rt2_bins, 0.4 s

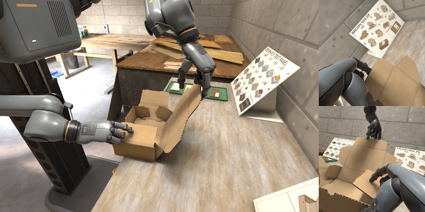R 396 -113 78, 33 53 -78, 91 2 40, 44, tips 17 5 124, 27 88 125, 6 44 75, -13 40 67. L 619 -23 245, -11 6 -99, -90 42 12, 39, tips 17 -9 124, 27 -84 125, 6 -44 75, -13 -40 67. Base. Camera 633 -460 454, -22 82 -53, 96 26 0

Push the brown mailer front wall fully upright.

0 128 128 128 128 128 128 202 129 137 128 127 120 128 128 128 125 128 128 126 59 130 148 116 106 84 152 128 128 128 128 128 128 128 128 128 128 128 128 128 128 128
